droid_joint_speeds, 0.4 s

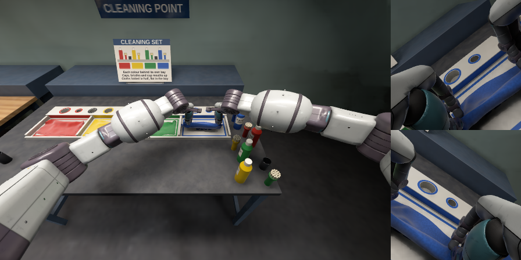R joints 97 42 -89 100 40 -65 69, 805 -134 83, 2 0 -100, 100 0 2, 0, tips 20 56 150, 30 67 153, 6 64 152. L joints 79 30 -64 96 33 -73 50, 810 40 77, 1 -1 -100, -99 15 -2, 0, tips 22 -53 151, 30 -70 154, 6 -68 153. Torso joints 472. Base. Head 0 46. Camera 201 0 635, 70 0 -72, 0 -100 0

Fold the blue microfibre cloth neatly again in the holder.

[0.15, 0.00, 0.04, 0.03, 0.18, -0.11, -0.08, 1.00, 0.000, 0.000, 0.000, 0.000, 0.000, 0.000, 0.000, 0.000, 0.000, 0.13, 0.01, 0.08, 0.05, 0.14, -0.16, -0.05, 1.00, 0.002, -0.003, -0.001, 0.000, 0.000, 0.000, 0.000, 0.000, 0.000, -0.003, 0.000, 0.000, 0.000, 0.00, 0.00]
